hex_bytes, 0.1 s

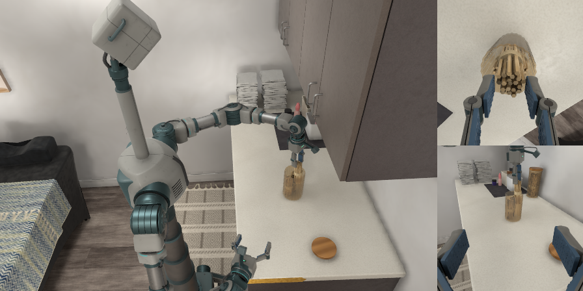R 59 987 664, 40 7 92, 92 -8 -39, 96. L 301 1057 1129, 9 100 0, -73 6 -68, 37. Base. Camera 1299, -4 64 77, 100 7 0

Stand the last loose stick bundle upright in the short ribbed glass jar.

8008008008008008000008057ED8B37C97CF800C0D800800800
